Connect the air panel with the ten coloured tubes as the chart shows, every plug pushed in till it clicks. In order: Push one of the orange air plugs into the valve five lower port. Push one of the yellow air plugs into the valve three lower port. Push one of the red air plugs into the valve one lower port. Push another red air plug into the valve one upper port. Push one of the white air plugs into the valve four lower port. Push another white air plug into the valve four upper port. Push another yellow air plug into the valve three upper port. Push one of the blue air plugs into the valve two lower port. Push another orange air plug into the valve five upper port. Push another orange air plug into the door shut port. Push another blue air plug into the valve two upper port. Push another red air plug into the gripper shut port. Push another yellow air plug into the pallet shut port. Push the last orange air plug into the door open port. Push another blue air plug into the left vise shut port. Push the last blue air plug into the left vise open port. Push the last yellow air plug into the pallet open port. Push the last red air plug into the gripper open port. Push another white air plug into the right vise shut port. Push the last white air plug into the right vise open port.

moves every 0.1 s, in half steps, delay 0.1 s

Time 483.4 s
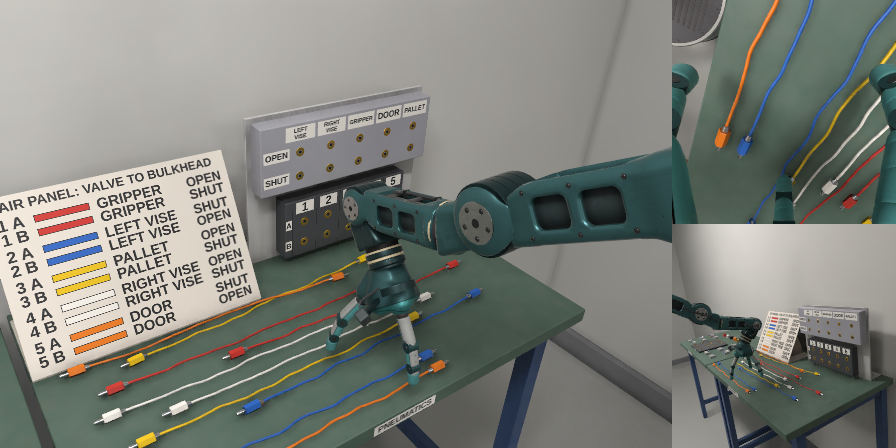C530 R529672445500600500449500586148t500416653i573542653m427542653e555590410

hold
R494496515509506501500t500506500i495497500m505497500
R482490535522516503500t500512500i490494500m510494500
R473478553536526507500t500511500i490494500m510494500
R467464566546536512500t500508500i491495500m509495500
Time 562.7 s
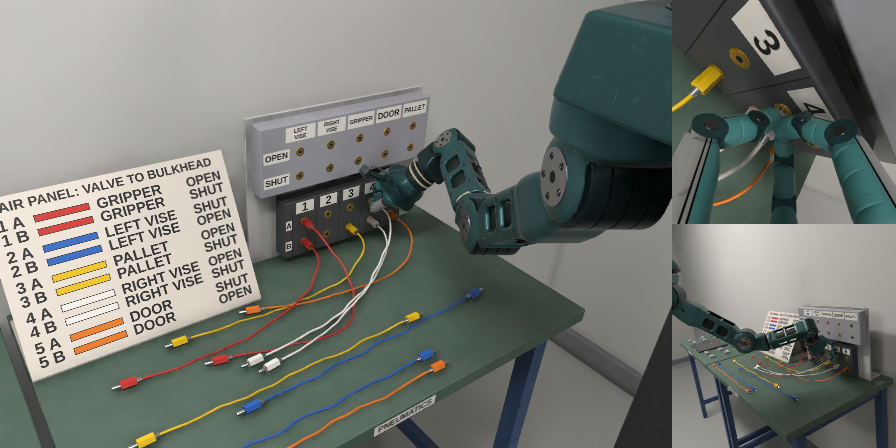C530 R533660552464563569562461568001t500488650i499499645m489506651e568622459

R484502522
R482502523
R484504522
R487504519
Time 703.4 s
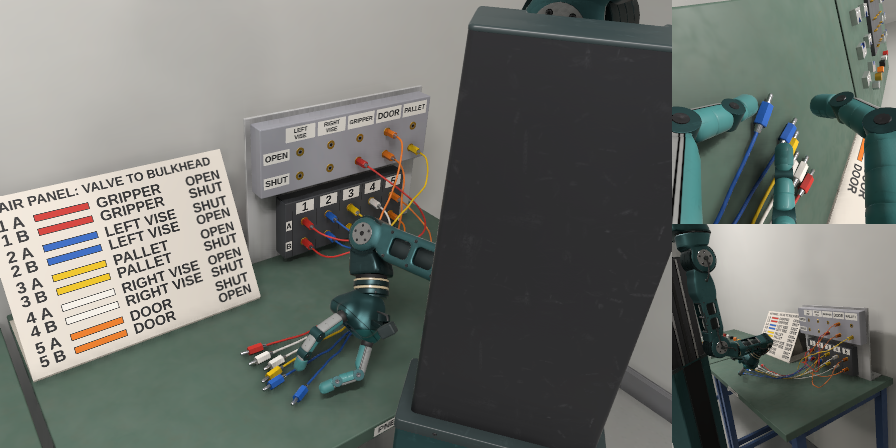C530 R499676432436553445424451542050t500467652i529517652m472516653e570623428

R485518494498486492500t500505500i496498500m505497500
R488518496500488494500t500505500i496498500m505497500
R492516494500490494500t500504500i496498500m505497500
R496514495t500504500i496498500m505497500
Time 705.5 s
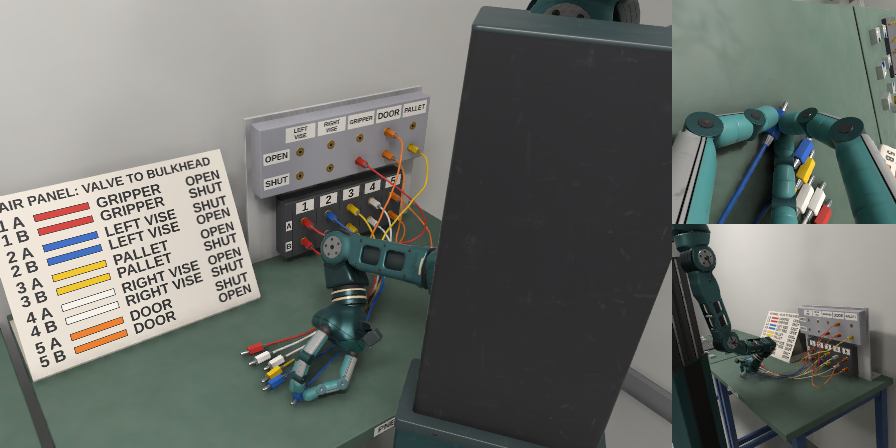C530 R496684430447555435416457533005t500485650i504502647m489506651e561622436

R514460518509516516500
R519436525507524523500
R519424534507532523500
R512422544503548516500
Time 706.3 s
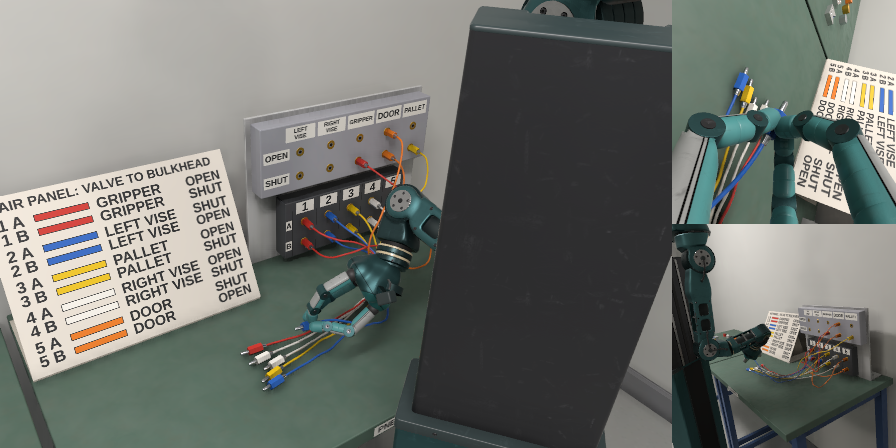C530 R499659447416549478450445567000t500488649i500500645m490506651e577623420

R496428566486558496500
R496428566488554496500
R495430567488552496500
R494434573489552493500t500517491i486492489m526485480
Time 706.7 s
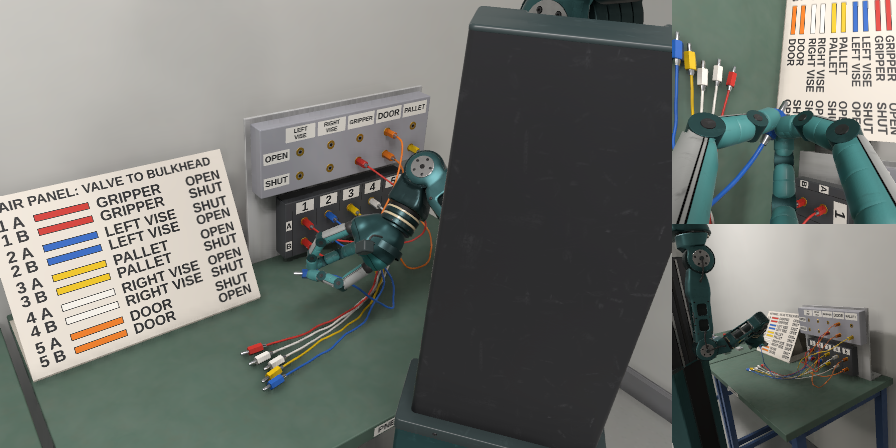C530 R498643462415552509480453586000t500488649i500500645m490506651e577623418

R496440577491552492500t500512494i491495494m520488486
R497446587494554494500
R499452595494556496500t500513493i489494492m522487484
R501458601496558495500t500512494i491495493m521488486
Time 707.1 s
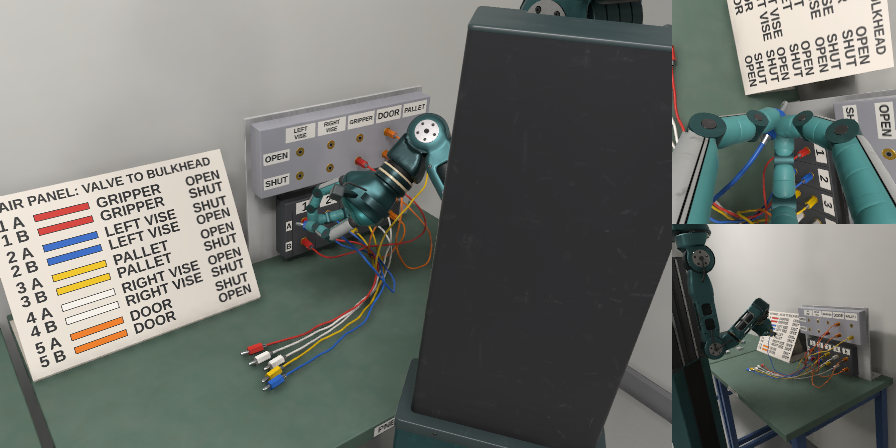C530 R498631480427558536513459590000t500488649i500500646m490506651e573623425

R501462605497560497500t500514493i489493492m523487484
R499464608499560498500
R501470605499558498500t500516491i486492489m526485481
R496494590499548498500t500519488i484490485m528484477
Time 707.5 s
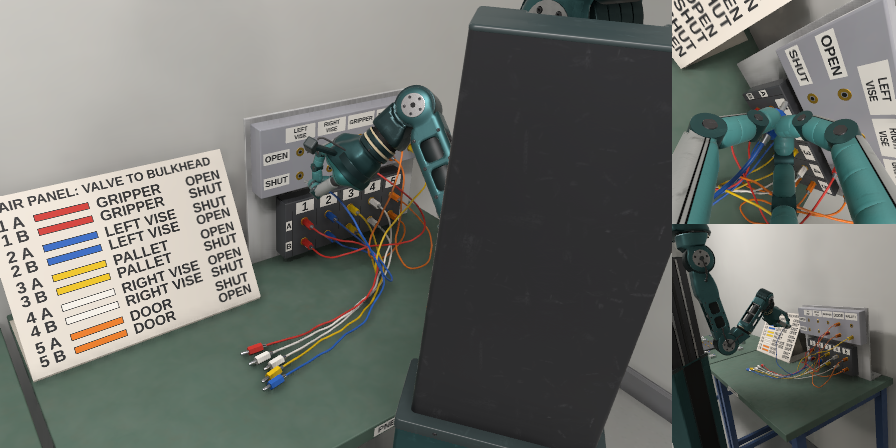C530 R499623503450560562548460578000t500488650i500500646m490506652e566623436

R489520571499532498500t500520488i482490484m529483476
R486542549502516499500m530483476
R485552532502506499500
R485544520
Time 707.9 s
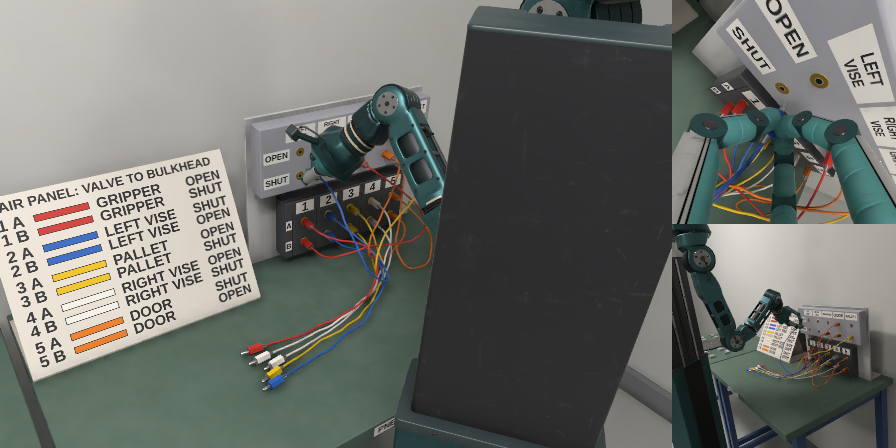C530 R498628518464561571563460566000t500488650i500500646m490506652e561621443

R488526514
R492510509t500518489i484491486m528484478
R497504503t500513493i490494492m522487484
hold
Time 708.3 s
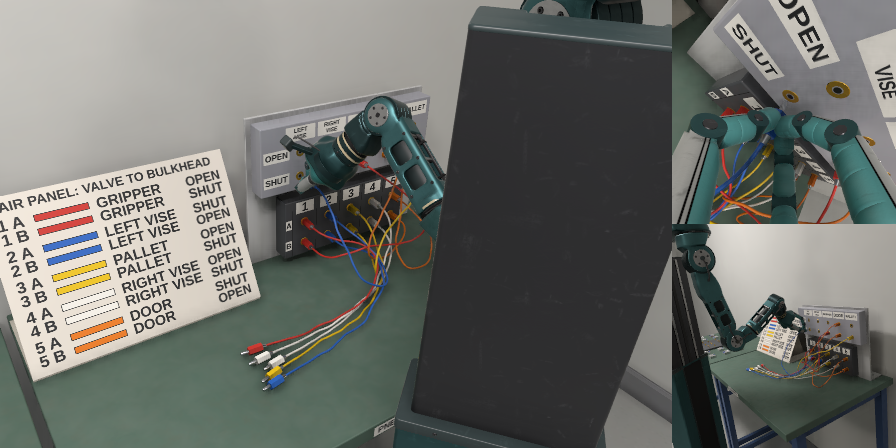C530 R495633521464561571563460566000t500488650i500500646m490506652e561621443

hold
hold
hold
R497498505497502499500
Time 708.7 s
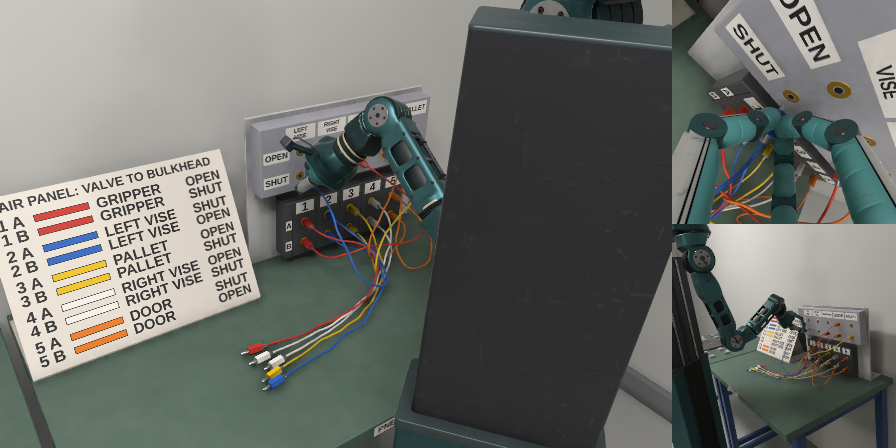C530 R495633520464561571563460566000t500488650i500500646m490506652e561621443

R494498508497506497500
R494498508
R494498508498502501500
R495498510
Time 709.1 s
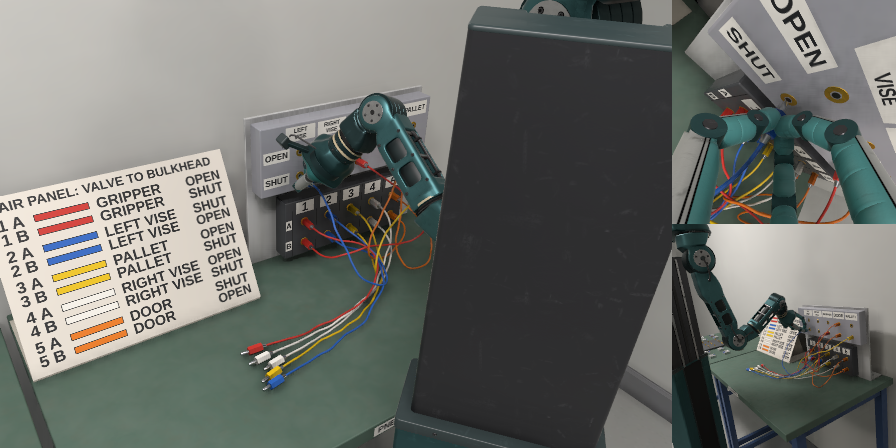C530 R495633522467562571564460565000t500488650i500500646m490506652e559621445

R493500511
hold
hold
R497500503t500516491i487492489m525486481
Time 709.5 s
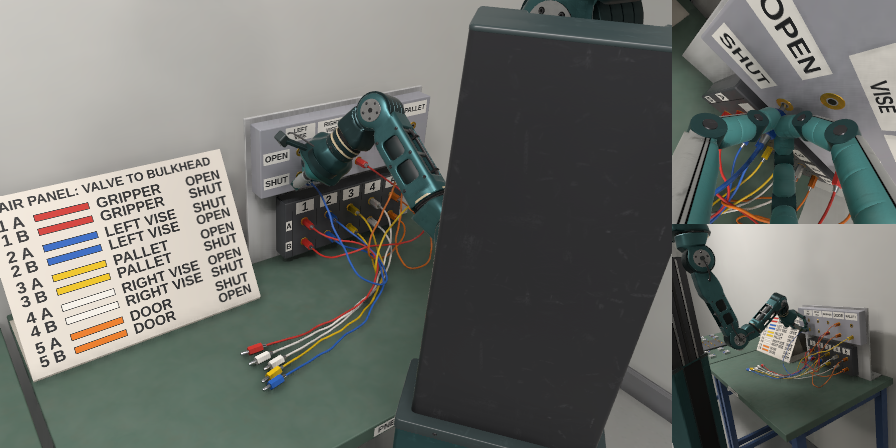C530 R494633523467562571564461565000t500488650i500500646m490506652e558620446

Rt500515492i488493491m524486483
Rt500519489i484491486m528484478
R496500508t500522487i481489483m531482474
R493500511
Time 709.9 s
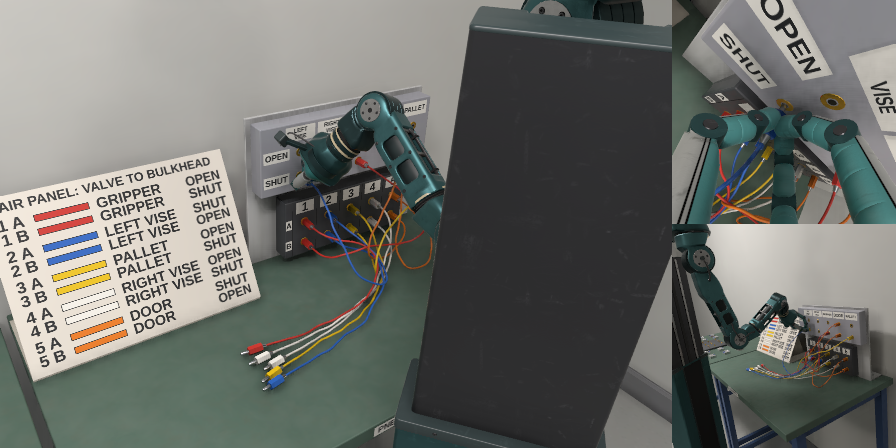C530 R494633523467563571564461565000t500488650i500500646m490506652e558620446

R490500514
R490500514
R490500516
R487502519
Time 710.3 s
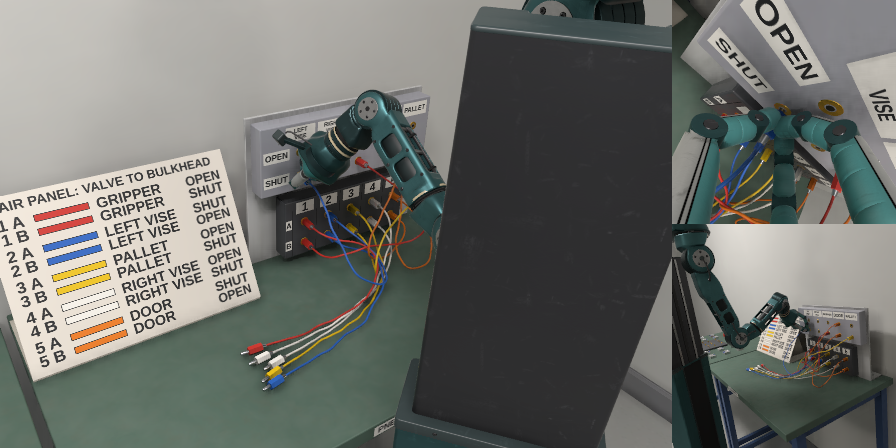C530 R493633524467563570564461566000t500488650i499500646m490506652e557620448

R485502520
R484502522
R484502522
R484504522
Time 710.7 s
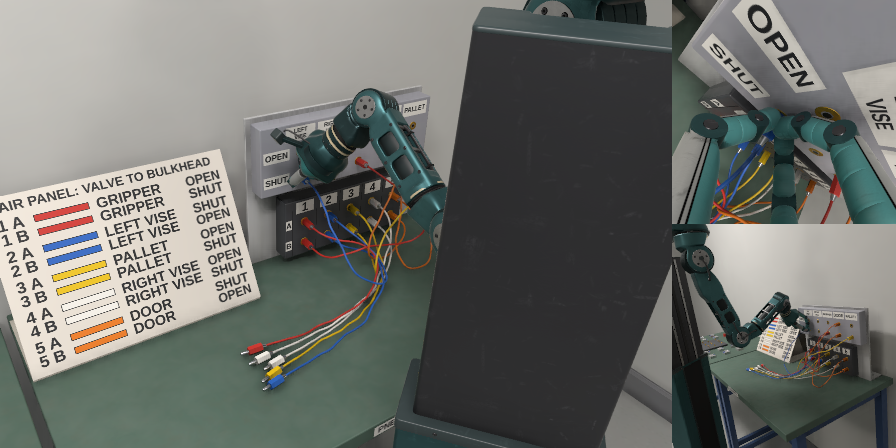C530 R492633526467563570564461566001t500488650i498499645m490506652e556619449

R486504521
hold
hold
R492504513t500518489i487492488m528484478
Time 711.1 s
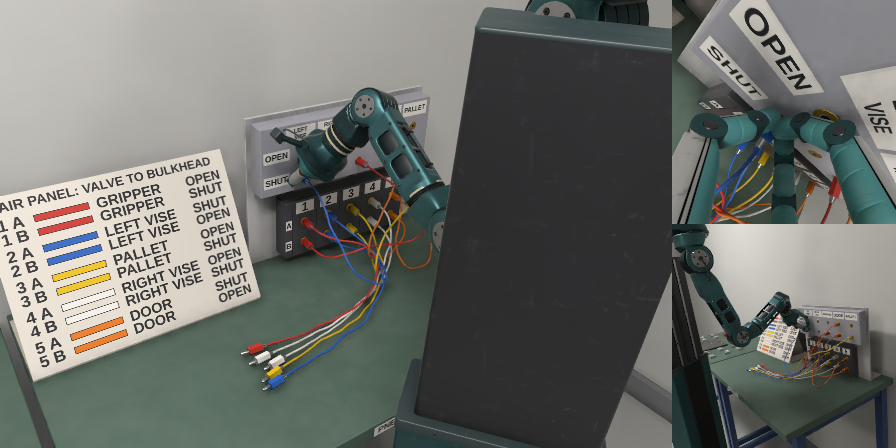C530 R492633526467563570564461566001t500488650i498499645m490506652e555619450

R496504508t500503497i504502500m510494491
R499504503t500484501i524514506m489507499
R501504497t500478503i531518508m480511501
R506500492t500477503i537521509m481511502
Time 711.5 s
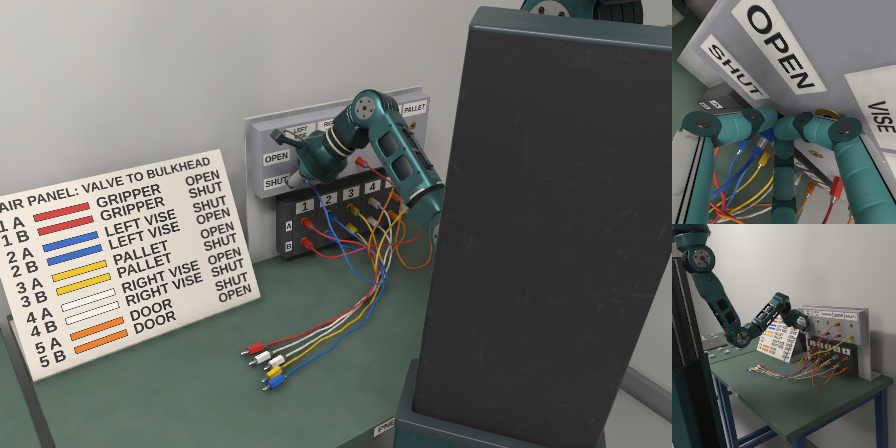C530 R492634526467563570564461566010t500479650i502501644m486508650e556619449

R509492489t500490501i537521508m487507502
R519484475i534520505m495503500
R529476459499498498500t500501500i528516502m499501500
R529476434499484498500i519511501
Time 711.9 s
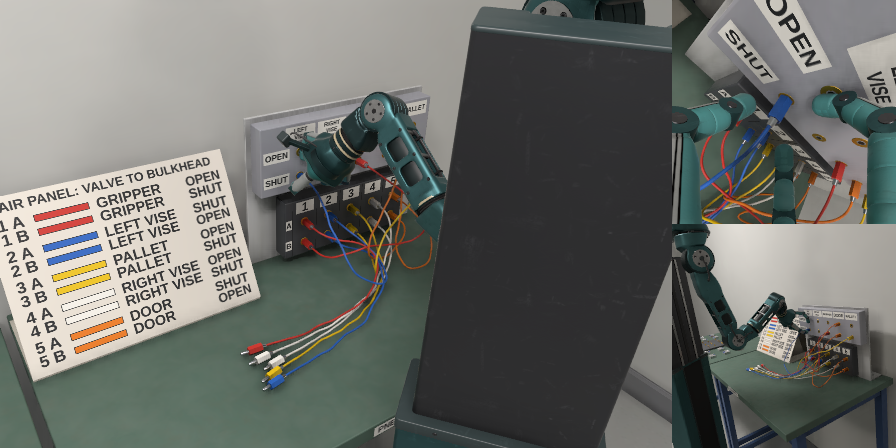C530 R496631520466562571564460565060t500464652i537522652m469518652e559621445

R522478413498468501500i495497500
R508484403499452504500i485492500
R493492401502442506500i485491500
R484498406502438506500i491495500
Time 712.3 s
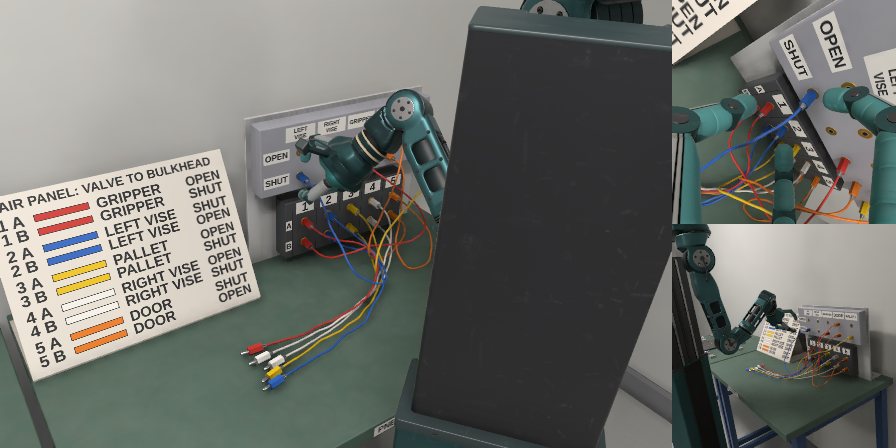C530 R498627502448561560546461580059t500465652i537521653m470518652e565623438

R480500408502438508500
R480508408506440511500i498499500
R484516406506442513500
R490532406508444512500
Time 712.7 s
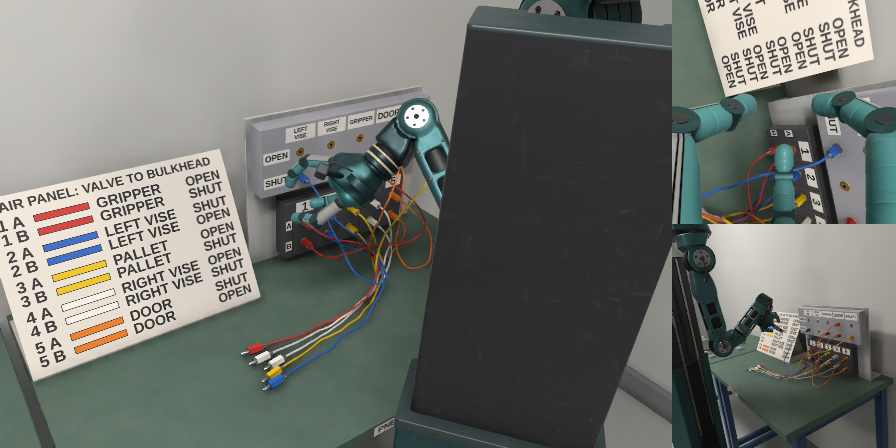C530 R493628482424555534511459591054t500465652i531518653m470518652e569623432

R494546411510444511500
R496564417511444509500
R497576421511444507500
R500584422513442506500
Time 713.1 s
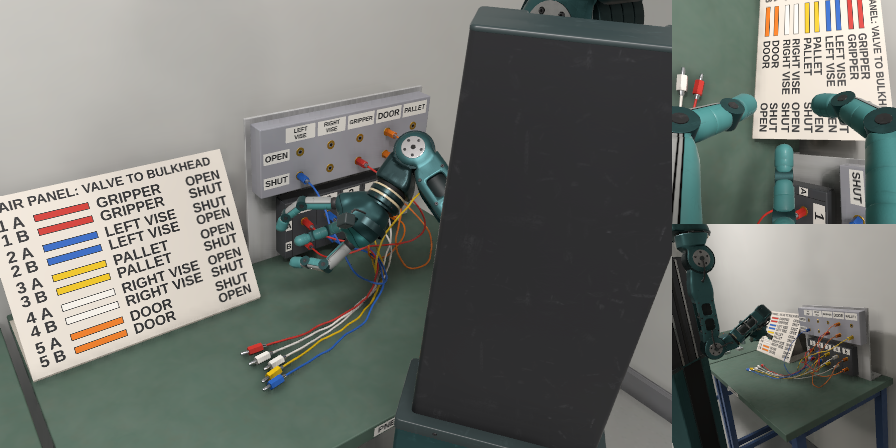C530 R491639463412548504478452585054t500465652i531518653m470518652e573623425

R500584422513440506500
R499586425512438504500
R497584434511440501500
R493582454504450492500
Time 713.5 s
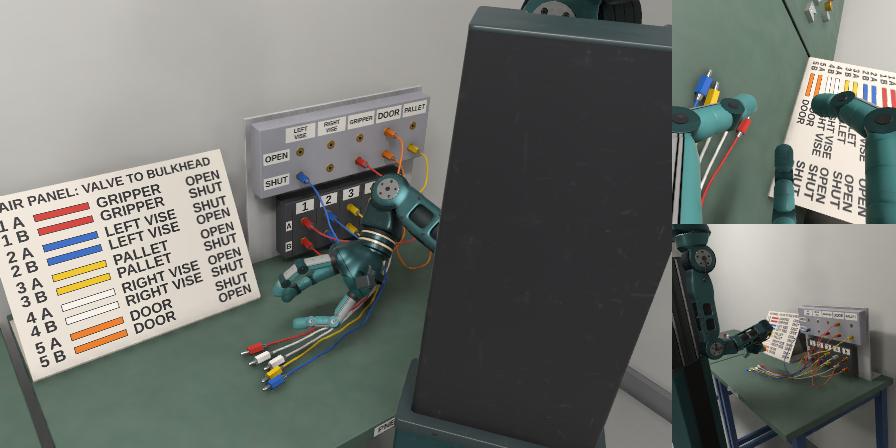C530 R490657446416545470447444564054t500465652i531518653m470518652e574623424

R491576473497464484500
R489570487493474479500
R491560492495482478500
R495536497498490486500
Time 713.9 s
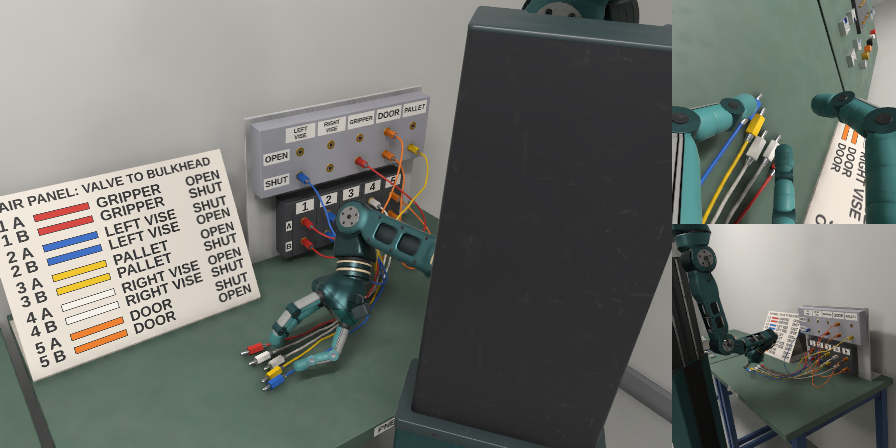C530 R489673440431552449428452549054t500465652i531518653m470518652e566623433

hold
hold
hold
R499502477500500494500
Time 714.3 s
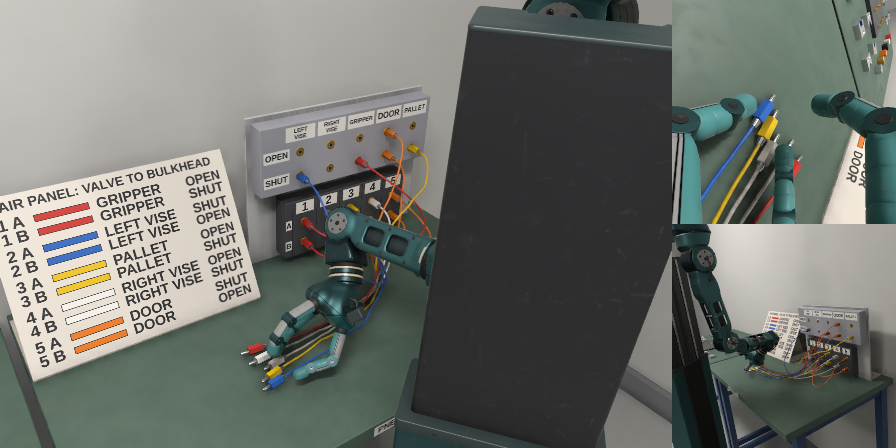C530 R489676439435554447424455548054t500465652i531518653m470518652e562623436

R498504456499502492500
R498508456498502494500
R501514472
R500516487
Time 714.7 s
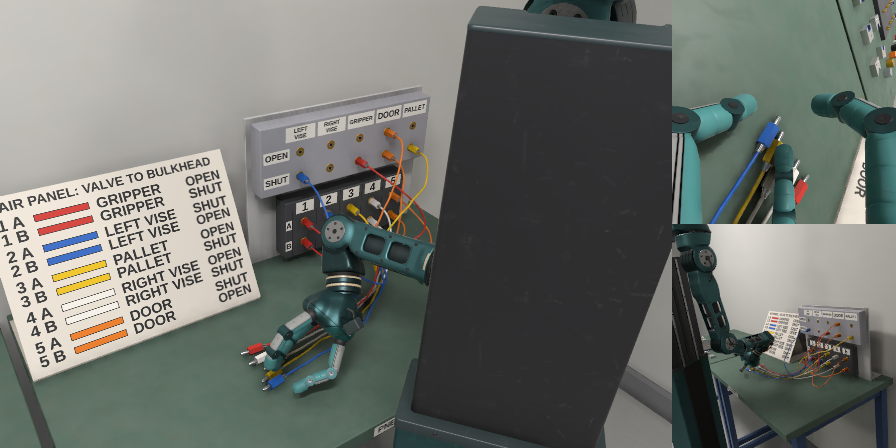C530 R488677432437556447423459549054t500465652i531518653m470518652e563623433

R503518495
R505518496
R510520492
R515518487m496502502
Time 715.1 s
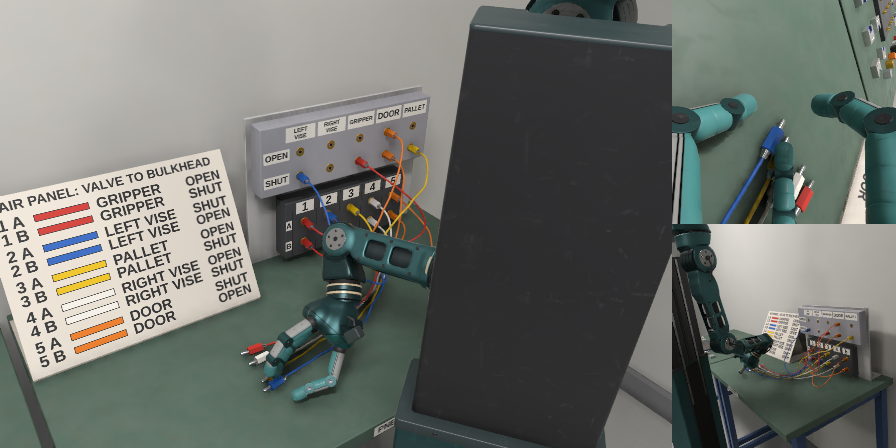C530 R488679431435555448424457548051t500465652i531518653m473516651e564623433

R519518481m495503502
R520518479
R517514482m494503502
R505500490m492504502
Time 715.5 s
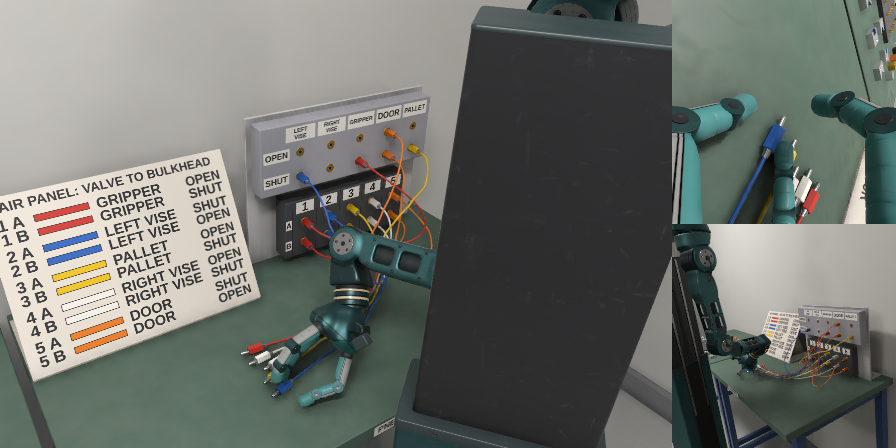C530 R492681429436557449424457548052t500465652i531518653m472516652e567623431

R499478503m499501500
R507472527498500501500m501499499
R517474545501502502500
R514484536501502504500
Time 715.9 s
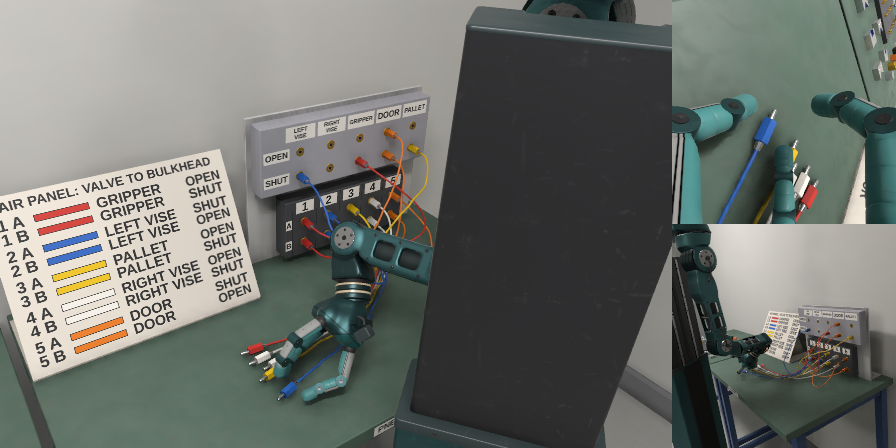C530 R493677431436556448423458549054t500465652i531518653m469518653e567623430

hold
R501500502
hold
R497502499500498500500t500503500i497499500m502499500
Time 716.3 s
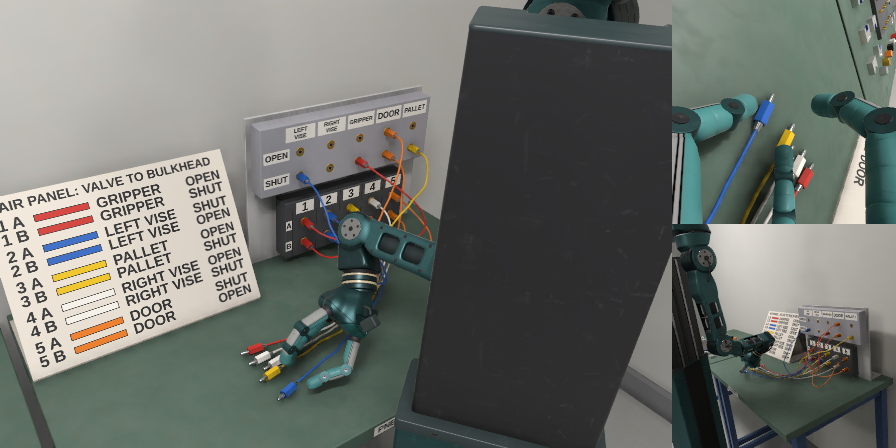C530 R494676435435556448424457549054t500465652i531518653m469518652e567623431

R495508497499492498500t500505500i496497500m504498500
R492516494499484498500i496497500m504498500
R489520493499482498500t500505500i496497500m504498500
R487518494499484498500t500505500i496497500m504498500
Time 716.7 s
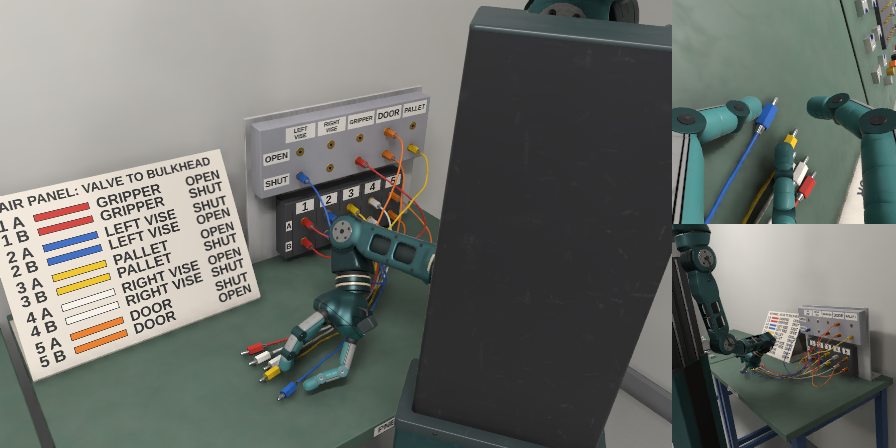C530 R493678434439556443420458543045t500470652i527515653m472516652e565623433

R490516495499490498500t500505500i496497500m504498500
R494516494499494498500t500505500i496497500m504498500
R496514495500496500500t500505500i496497500m504498500
R499512496500498500500t500505500i496497500m504498500
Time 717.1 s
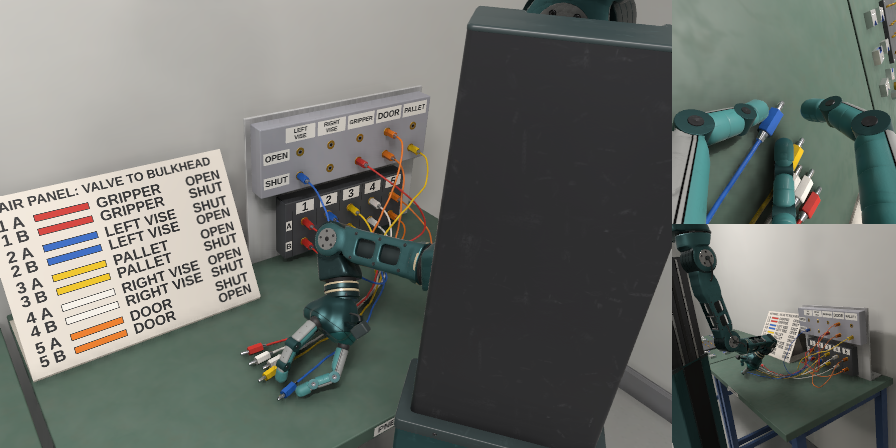C530 R491682432444556439417459538033t500477652i522512653m477513652e560622436

R499510498t500505500i495497500m504498500
R497510499t500505500i495497500m504498500
R499512498t500505500i495497500m503498501
R501512497t500504500i495497500m502499501
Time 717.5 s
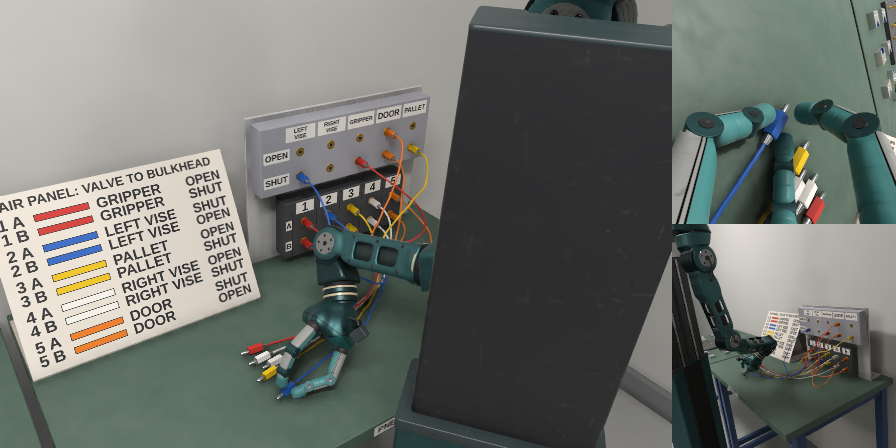C530 R491683432444556438417458537019t500483652i516509653m484509651e558622437

R501514497t500499500i495497500m497502501
R501518497t500498500i495497500m497502501
Rt500509496i489494493m510494495
Rt500518491i479488484m521488488
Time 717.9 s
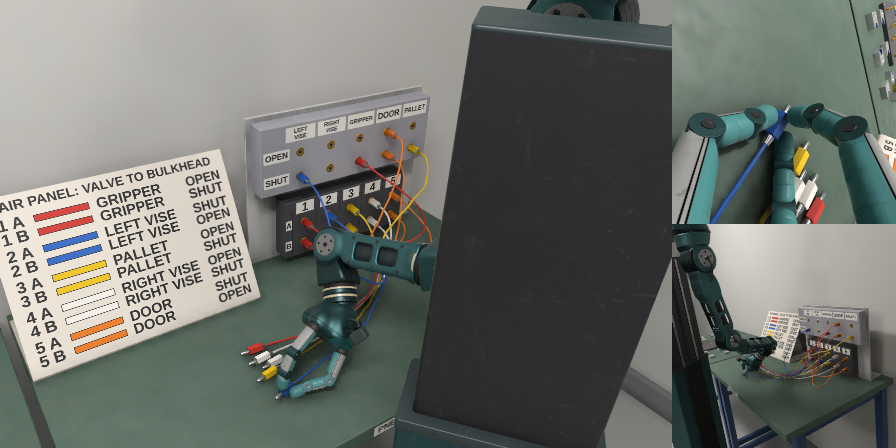C530 R491684432444555438418457537013t500485651i510506653m485509651e558622438

Rt500525485i474485476m529483479
Ri478487480
Ri478488482
R504516499
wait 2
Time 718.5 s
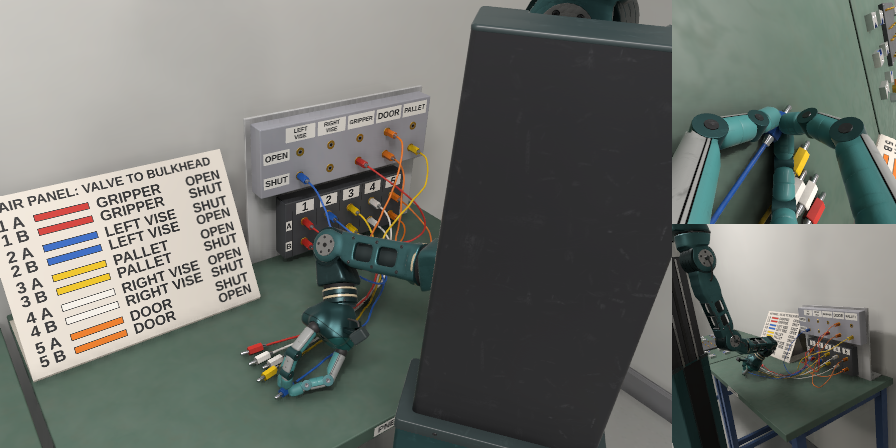C530 R491684432444555438418457537004t500488651i504502647m487507650e558622438

R511486507503506503500
R520456517506514511500
R521428527506524519500t500521487i483490485
R520416536507534521500
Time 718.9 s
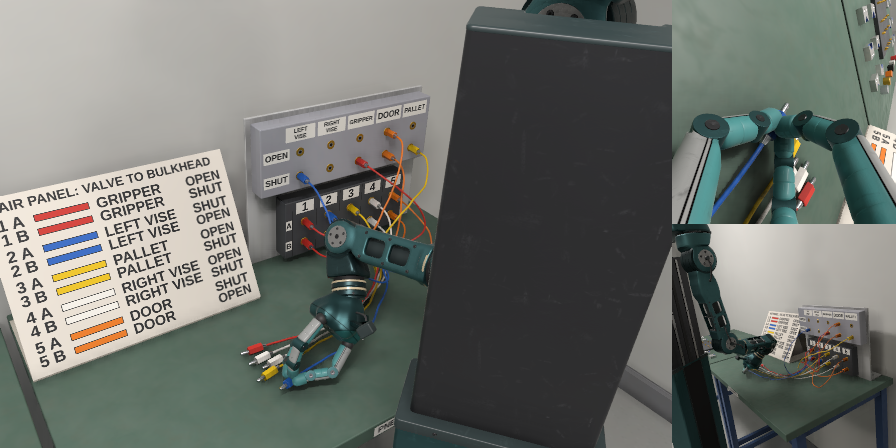C530 R493678435437553443422453541000t500489650i500500645m488507650e563623434

R516408548503552516500
R507404561498566507500
R501402569494570500500
R498400572489568499500
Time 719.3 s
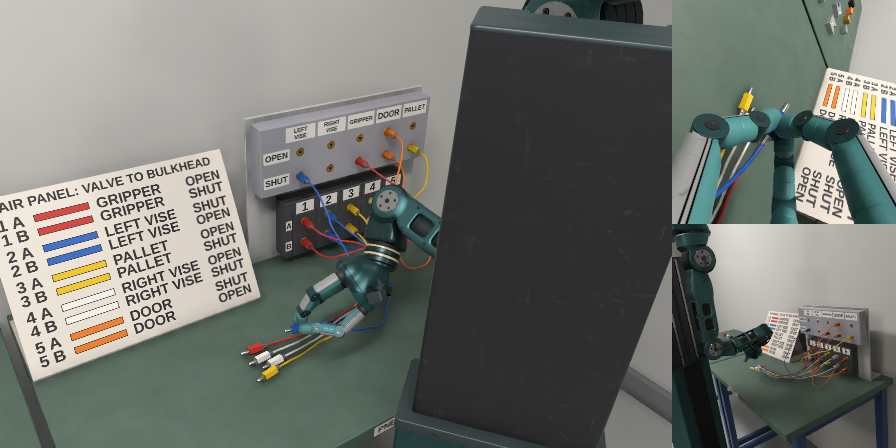C530 R495658446417549474447446566000t500489650i500500645m488507650e575623424

R498400572487564500500
R498400572487562498500
R501404573487560498500
R500406578489558499500
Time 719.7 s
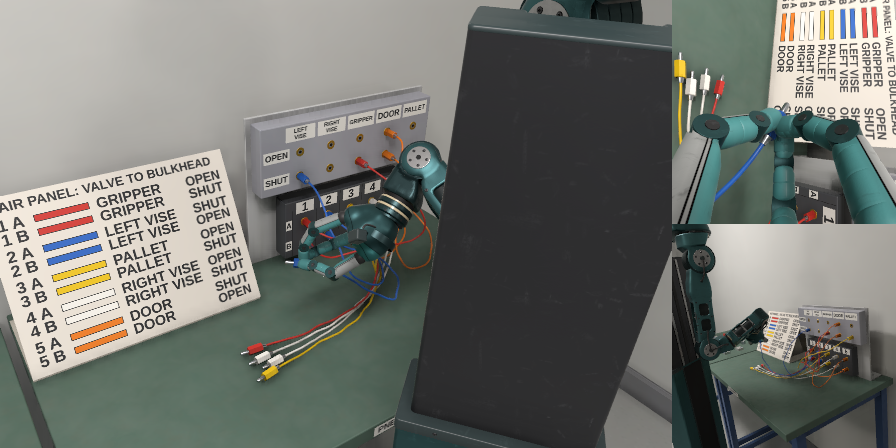C530 R495638462414550509482453587000t500489650i500500645m488507650e576623420

R501414586491558499500
R501424594492558496500t500519489i486492488m524486482
R505436606492558494500t500514493i491495494m518490488
R507442611494558494500t500515491i490494492m520489486
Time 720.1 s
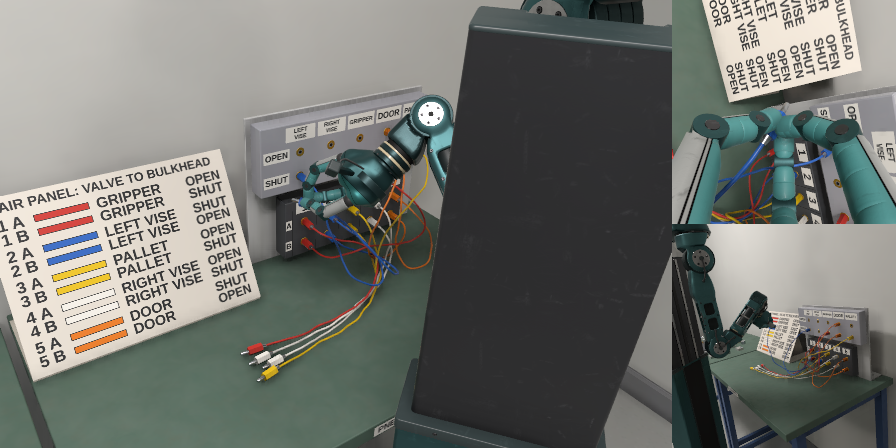C530 R496621482426554540518459589000t500489650i500500645m488507650e571623429

R508448615496558493500t500515492i491495493m518489488
R508454615496558493500t500516491i490494491m520489486
R502476602496550495500
R494502586498538494500t500518489i487493489m522487483
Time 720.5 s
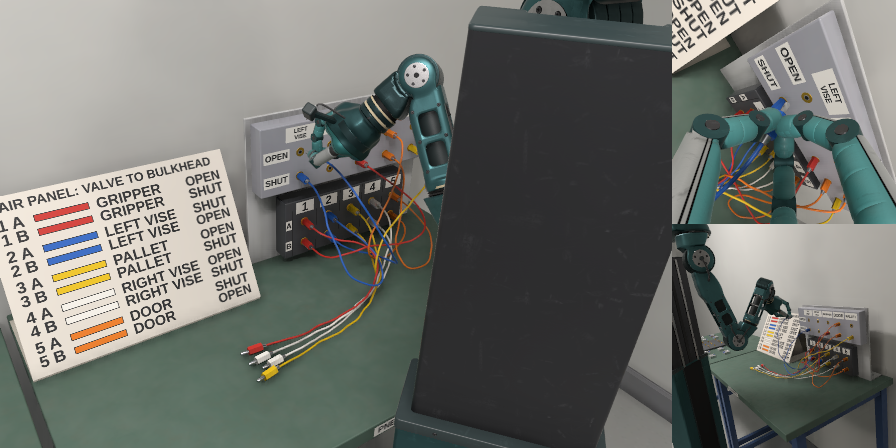C530 R499610507450559564551461576000t500489650i500500646m489507650e560621446

R488534559501522496500t500520488i485491487m525486481
R485552537501508497500t500522487i483490485m526485479
R486548521m527485479
R489530516
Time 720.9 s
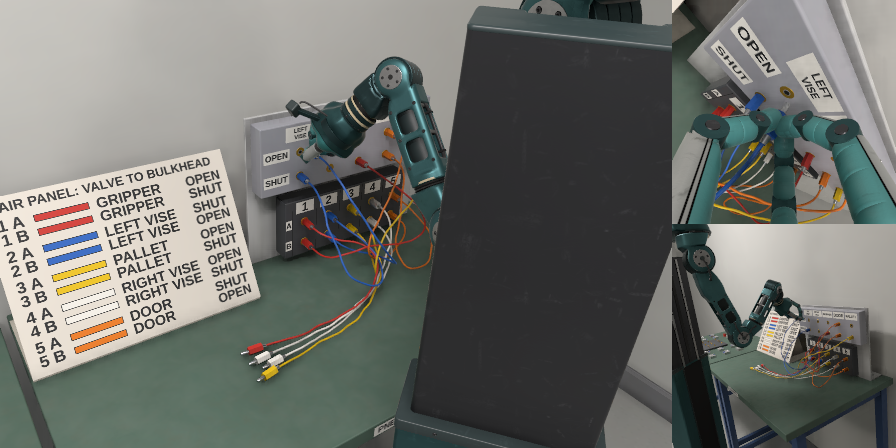C530 R497618519461561569560460569000t500489650i500500645m489507650e557619450

R492514509t500520489i485492488m524486482
Rt500515492i491495493m519489487
hold
hold
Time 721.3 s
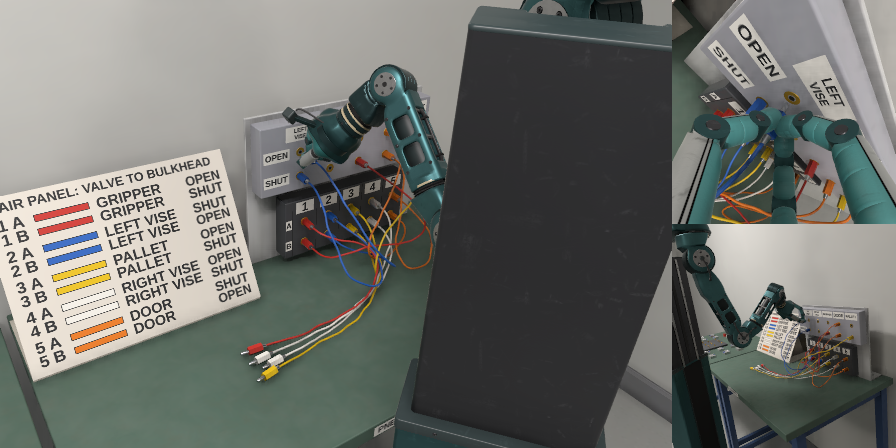C530 R495620521461560569560460569000t500489651i500500646m489507651e557619450

Rt500513493i493496495m516491489
R500500500t500509496i498499499m511494494
R499500503497502499500m511494493
R496498506497504497500
R492496509497504497500t500511495i496498497m512493493
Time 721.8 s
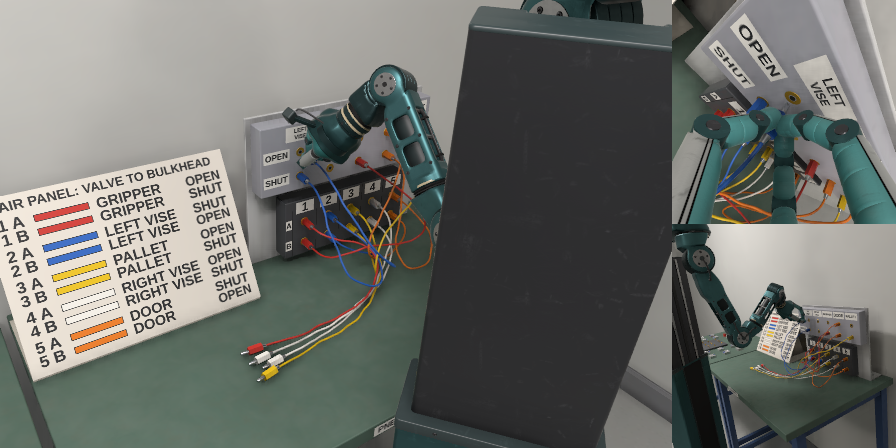C530 R495620521461561569560460569001t500488651i501500646m488507651e557619450

R494498508497502499500
R494498508
R494500508
R494500508
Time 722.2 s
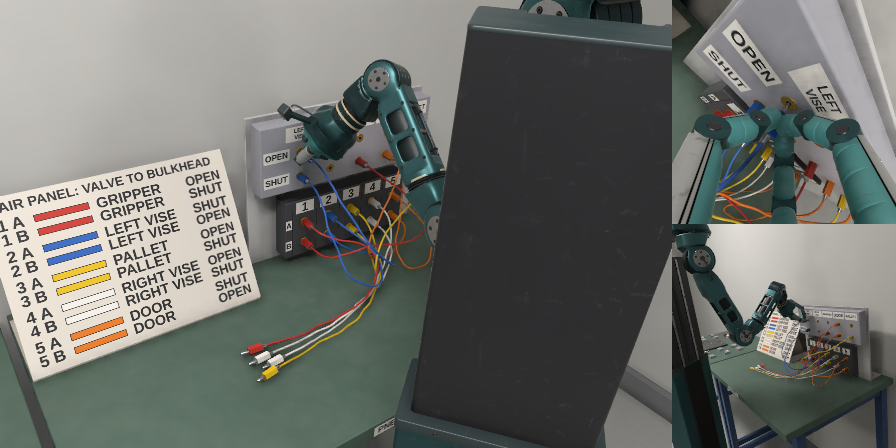C530 R494620522463563569561460569001t500489651i501501646m488507651e555618452

hold
Rt500512494i494497496m514492491
Rt500515492i491495494m517490489
Rt500512494i494497496m514492491
Rt500514492i491495494m517490489
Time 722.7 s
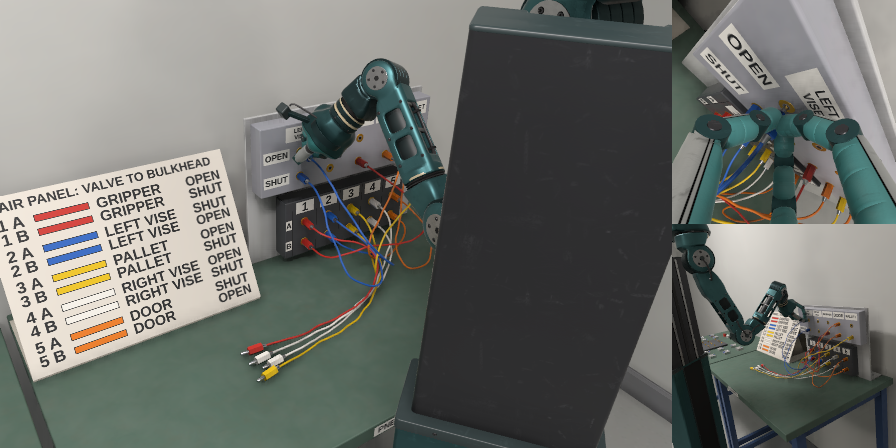C530 R493620523463563569561461569000t500489651i501500646m488507651e554618453

R497500505t500518490i487493490m522488485
R494500508t500520488i485491487m525486482
R491500511t500523486i483490485m527485479
R490500514t500524485i482489484m528484478
R490502514500500500500
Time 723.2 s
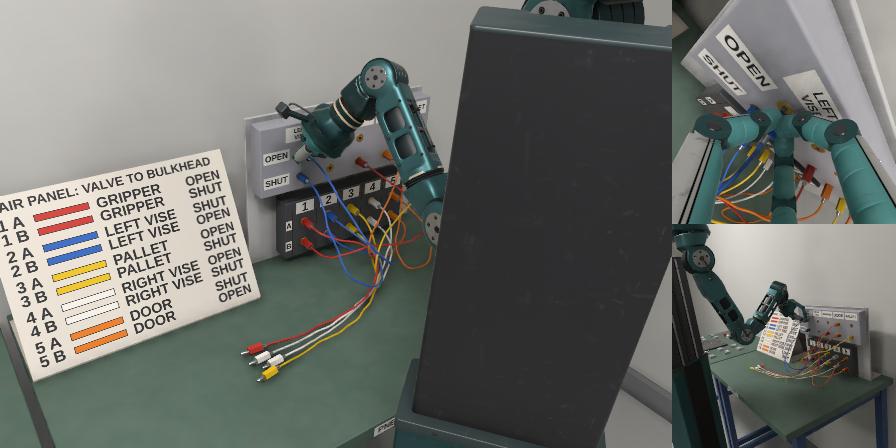C530 R493620524463563569561461569000t500489651i500500646m489507651e554617454

R489502516m528484477
R487502517
R484502522
R482504523
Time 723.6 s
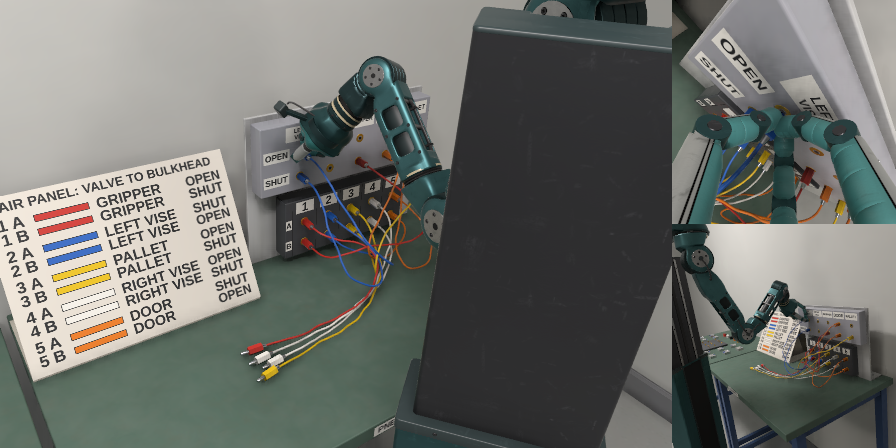C530 R492620525464563568561461569000t500489651i499500646m489507651e553617455

R484504522
R485504520
hold
hold
